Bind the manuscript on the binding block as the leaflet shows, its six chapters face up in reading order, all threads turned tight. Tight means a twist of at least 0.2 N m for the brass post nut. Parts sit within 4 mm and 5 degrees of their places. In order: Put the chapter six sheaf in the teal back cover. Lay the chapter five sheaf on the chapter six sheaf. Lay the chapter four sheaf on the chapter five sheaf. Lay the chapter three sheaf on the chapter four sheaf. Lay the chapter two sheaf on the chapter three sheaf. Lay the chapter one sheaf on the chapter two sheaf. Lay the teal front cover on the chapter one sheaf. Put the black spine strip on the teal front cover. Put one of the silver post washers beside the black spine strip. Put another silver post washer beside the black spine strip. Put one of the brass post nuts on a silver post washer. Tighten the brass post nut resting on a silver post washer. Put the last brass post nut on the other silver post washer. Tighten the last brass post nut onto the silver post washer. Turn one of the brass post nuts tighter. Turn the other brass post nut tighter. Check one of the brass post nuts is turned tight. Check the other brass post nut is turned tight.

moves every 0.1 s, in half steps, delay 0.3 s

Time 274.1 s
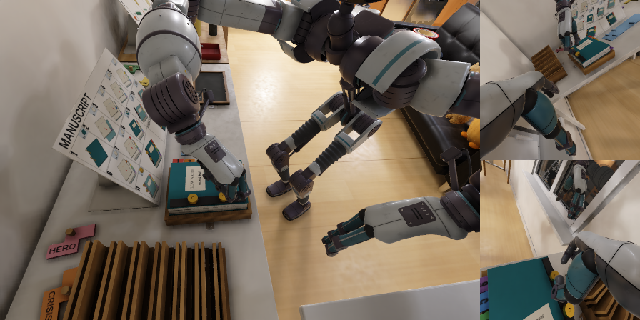C550 R500622327503600498578496437018t524532634i525585636m509554592e459557452 L574615295500600500599500512119t522514652i530370654m506370654e710555322

Rt497476501i506512500m502553520
Ri503506498m502532502
Rt498495499i502504499m501515499
hold
hold
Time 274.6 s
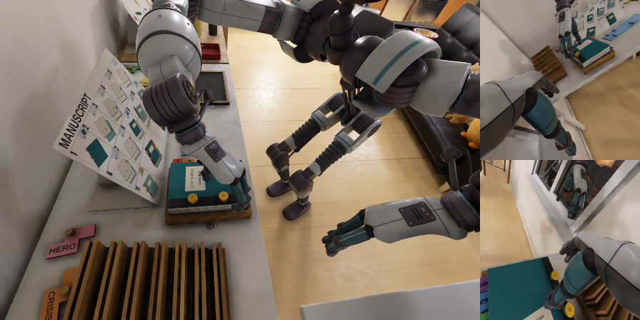C550 R500622327503600498578496437109t523491653i532626655m508615655e459557452 L574615295500600500599500512119t522514652i530370654m506370654e710555322

R499500498500494500500t500504501i500493501m500494500
R498498499500486500500t500508501i500490501m500491500
R496498499500480500500t500510501i500489500m500488500
R494498500500476500500t500511500i500490500m500489500
R494498500502470499500t500510500i500490500m500489500
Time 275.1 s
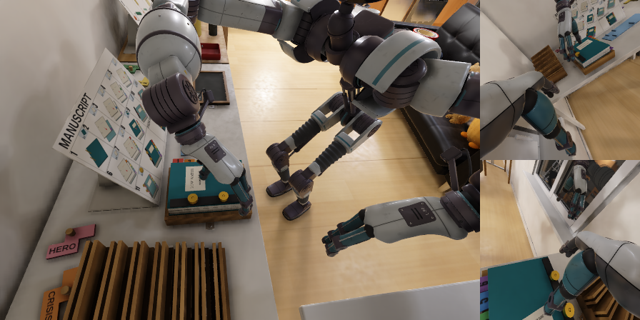C550 R500622327503600497579496439119t521488652i534628654m509629654e459557451 L574615295500600500599500512119t522514652i530370654m506370654e710555322

R493496498502466499500t500511500i500490500m500489500
R493496498502464501500t500511500i500489500m500489500
R493498498502462501500t500511500i500489500m500489500
R493496498501462502500t500511500i500489500m500489500
R491496498501462502500t500510500i500489500m500489500
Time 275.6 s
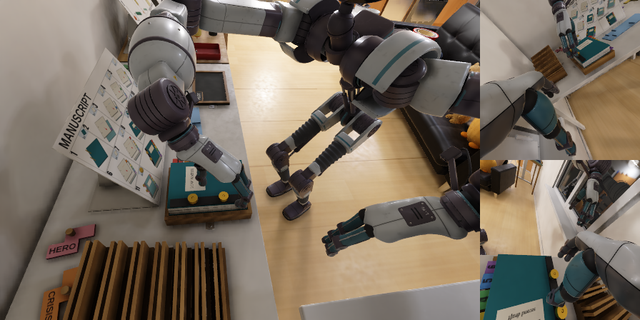C550 R499621327504600498592496460086t522504653i534610655m509610654e461563445 L574615295500600500599500512119t522514652i530370654m506370654e710555322

R493496498502462501500t500509500i500489500m500489500
R493496498502462501500t500509500i500494500m500489500
R493496498502462501500t500509500i500495500m500495500
R493496498502462501500t500499500i500498500m500499500
R493496498501462504500t500506499i500493499m500496499
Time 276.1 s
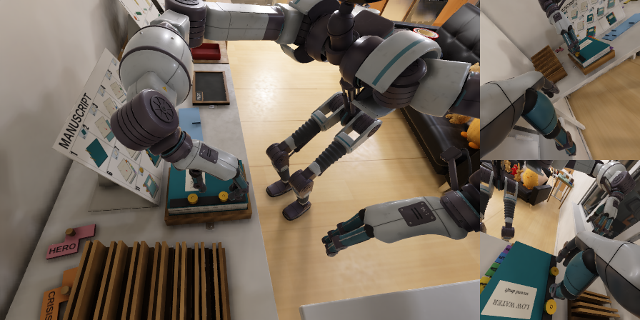C550 R496620326504600499600496495052t522520653i534592655m509593654e465566434 L574615295500600500599500512119t522514652i530370654m506370654e710555322

R491496498501462504500t500501500i500498500m500498500
R494498500501462502500t500505500i500499500
R494500500502462501500t500509498i499496499m500496499
R491500498503462503500t500501500i500501500m500501500
R493500496501462504500t500499500i500501500m500501500
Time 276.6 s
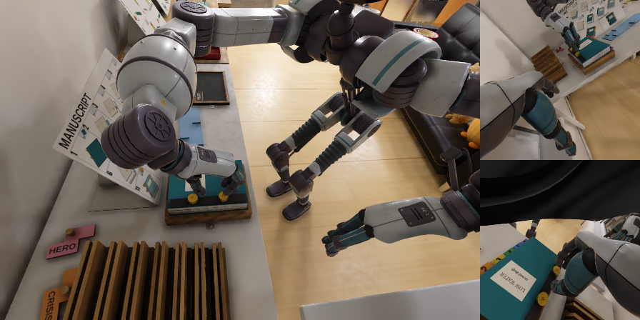C550 R494619326503600500595497530036t522528653i534584654m509585654e472567423 L574615295500600500599500512119t522514652i530370654m506370654e710555322

R493500498501462502500
R492498500501462502500e526486469
R492498500501462504500e529466472
R493498498501462504500e536448473
R493498498501462502500e538440474 Le500500500
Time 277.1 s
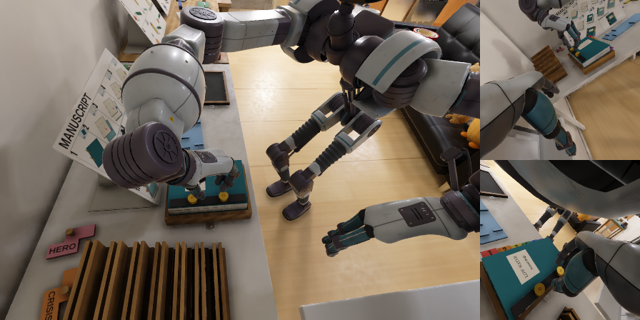C550 R492619326503600501579497561034t521531653i533585654m509585654e479567414 L574615295500600500599500512119t522514652i530370654m506370654e710555322

R493498498501462502500e541442475
R491498498499462502500e534450482
R493498498499462502500e531458485
R491496498501462502500e528466490
R494502500501462502500e520478490
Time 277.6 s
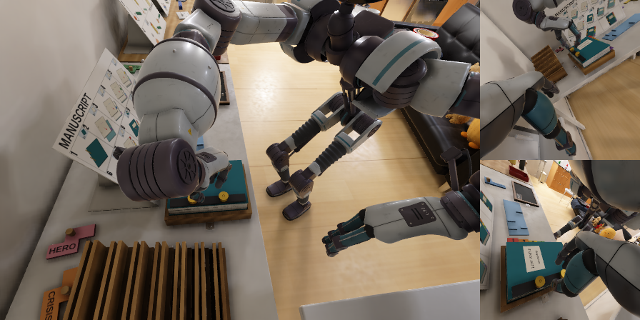C550 R490619326501600502552498585035t521530653i533585654m509585654e488555407 L574615295500600500599500512119t522514652i530370654m506370654e710555322

R491498498501462502500
R493500498501462502500
R491500498500462500500
R492500500498462501500
R492500500499462502500e491492511
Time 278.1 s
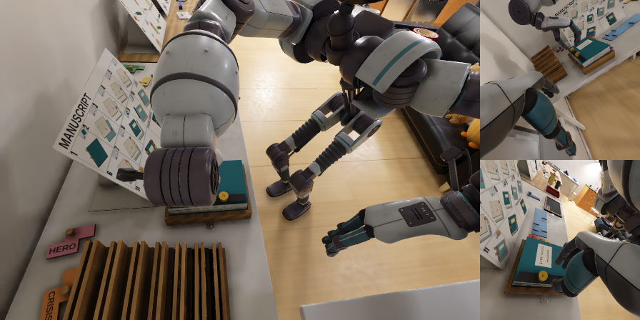C550 R487619325500600502515498599035t521530653i533585654m509585654e494547404 L574615295500600500599500512119t522514652i530370654m506370654e710555322

R494500500501462502500e486504510
R493500498500462500500e484508509
R491502498500464500500e482506516
R491500498498464501500e478508517
R494500500498462501500e475510520
